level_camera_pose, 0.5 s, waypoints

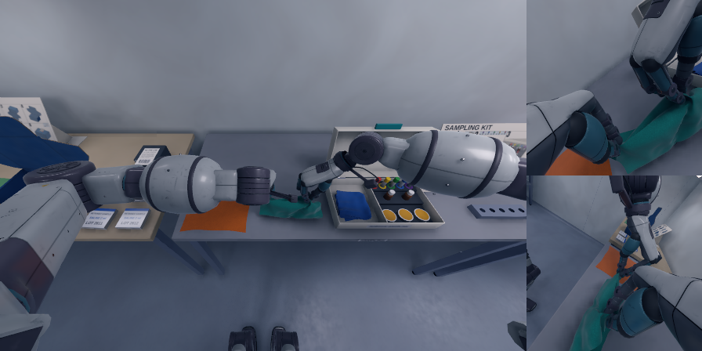R 170 545 359, 0 100 0, -100 0 7, 0, tips 23 51 153, 36 65 155, 6 61 155. L 12 552 360, 0 100 1, -13 1 -99, 0, tips 18 -48 154, 29 -61 154, 6 -61 155. Base. Head 0 50. Camera 671, 0 77 64, 100 0 0
R542636340500600500400500507000t500500500i500500500m500500500 L503638340500600501487501401000t500500500i500500500m500500500 B500500500 E500500

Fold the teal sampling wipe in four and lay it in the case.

R543641335500600500400500507000t501529487i493481491m501491495 L503643335500600500486500401000t507468487i499520491m500511494
